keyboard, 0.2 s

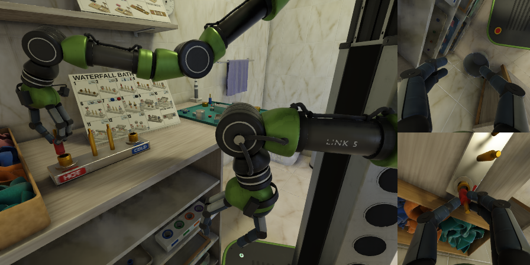R -396 193 479, 6 100 -1, 99 -6 -13, 11, tips 0 -14 145, 12 14 146, -12 14 146. L 47 342 294, -36 93 9, 90 37 -21, 60, tips 0 39 145, 12 -38 146, -12 -38 146. Base. Camera 314, -1 36 93, 100 2 0

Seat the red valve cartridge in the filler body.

R> d1 w1 x11
